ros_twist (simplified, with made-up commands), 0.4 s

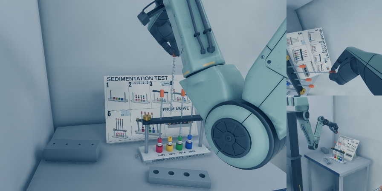R 575 -40 372, 13 -62 -77, 99 5 12, 1, tips 19 40 148, 22 66 150, 8 54 76, -14 48 69. Base. Camera 57 292 394, 88 -39 -27, -40 -92 2

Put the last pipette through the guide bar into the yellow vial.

twist: {linear: {x: -0.007, y: -0.004, z: -0.010}, angular: {x: -0.01, y: 0.01, z: -0.05}}
gripper: {position: 0.000}
thumb: {thumb_x: 0.000, thumb_y: 0.000, thumb_z: 0.000}
index: {index_x: 0.000, index_y: 0.000, index_z: 0.000}
middle: {middle_x: 0.000, middle_y: 0.000, middle_z: 0.000}
ring: {ring_x: 0.000, ring_y: 0.000, ring_z: 0.000}
cmd_vel: {linear: {x: 0.000, y: 0.000}, angular: {z: 0.000}}
